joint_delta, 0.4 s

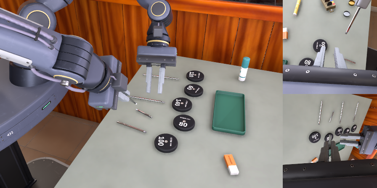R joints -14 38 12 100 16 33 -7, 457 81 205, 5 63 -78, -31 75 59, 5. L joints 52 37 46 106 -4 38 -86, 481 201 154, 24 -64 -74, -95 -32 -3, 22. Torso joints 516. Camera 766 -372 628, -39 69 -61, 88 48 -2

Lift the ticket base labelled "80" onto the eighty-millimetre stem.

R462463460481394583463495 L527501480569539311552540
